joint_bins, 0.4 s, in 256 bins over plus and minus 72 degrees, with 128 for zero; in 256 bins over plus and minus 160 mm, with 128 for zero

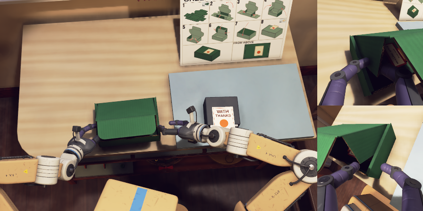R joints 136 57 -116 132 -33 0 -113, 433 -140 117, 45 64 -63, 38 -77 -51, 38, tips 0 -27 146, 0 27 147. L joints 128 35 -106 139 -54 -37 -93, 457 104 107, 72 -43 -54, -34 -90 26, 0, tips 0 8 146, 0 -7 145. Torso joints 274. Base. Camera 7 -56 1389, 37 -5 -93, -11 -99 1

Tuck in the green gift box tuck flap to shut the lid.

130 133 129 115 130 156 167 77 128 128 128 128 128 128 128 128 128 128 128 128 128 0 128 127 127 128 127 129 127 128 128 128
